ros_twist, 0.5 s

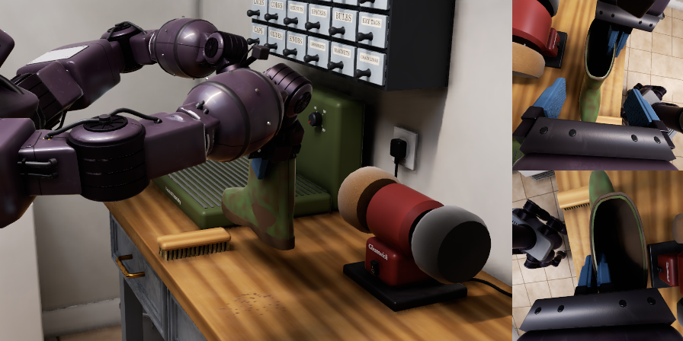R 571 283 237, -34 35 -87, 71 70 0, 5. L 508 383 286, 50 -50 -71, -71 -70 0, 94. Camera 1011 -911 614, -34 90 -29, 93 36 1

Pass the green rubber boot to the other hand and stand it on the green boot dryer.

right_twist: {linear: {x: 0.000, y: 0.000, z: 0.000}, angular: {x: 0.02, y: 0.01, z: 0.00}}
right_gripper: {position: 0.000}
left_twist: {linear: {x: 0.040, y: -0.037, z: -0.055}, angular: {x: -0.02, y: -0.02, z: 0.00}}
left_gripper: {position: 0.094}
